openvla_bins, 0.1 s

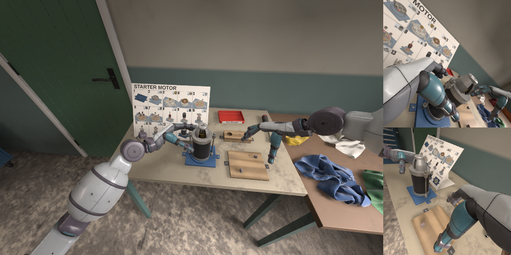R 289 90 621, -26 80 54, -48 -59 64, 119, tips 22 -14 152, 34 129 154, 9 130 154. L -2 48 645, 96 24 11, -9 68 -73, 113, tips 21 8 153, 34 -123 155, 9 -126 155. Base. Camera 611, 0 -73 -69

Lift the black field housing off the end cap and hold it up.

128 128 128 128 128 128 255 128 128 128 128 128 128 128 128 128 136 130 129 128 128 128 227 128 128 128 128 130 128 128 128 128 128 128 128
